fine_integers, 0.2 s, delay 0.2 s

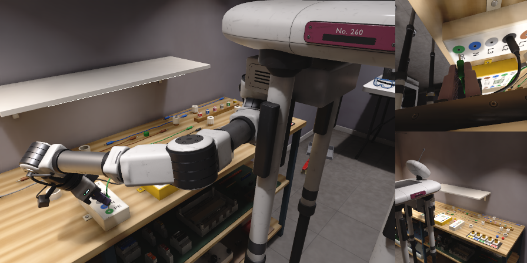R 469 409 96, -2 -57 -82, 100 -2 -1, 11. Base. Camera -164 662 611, 64 -63 -43, -70 -71 0
46907,40874,9576,18976,18687,-5961,1143,0,0,0

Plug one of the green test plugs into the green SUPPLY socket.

46907,40865,8641,18975,18684,-5961,39,-9,-16,-1
